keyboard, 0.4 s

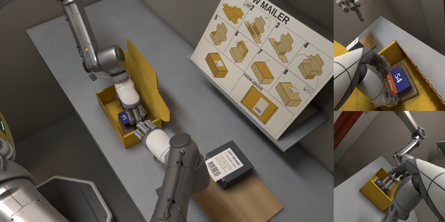R -59 799 437, -14 90 41, -62 -41 68, 104, tips 8 -16 130, 25 118 131, 7 119 132, -11 120 128. L -156 921 647, 1 100 1, -52 0 85, 53, tips 13 -14 134, 25 -83 135, 6 -84 135, -11 -84 131. Base. Camera 1772, -1 81 58, 100 2 0

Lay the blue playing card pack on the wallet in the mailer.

L> f18 x15
